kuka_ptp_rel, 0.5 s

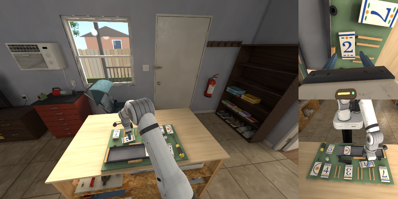R joints -22 47 84 -5 50 -76, 638 213 69, 0 -7 -100, 98 19 -1, 72. Torso joints 531. Camera 14 136 749, 87 -14 -48, -16 -99 0

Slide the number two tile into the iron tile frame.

PTP_REL {A1 -0.41, A2 -0.99, A3 2.56, A4 0.03, A5 -3.95, A6 1.04}
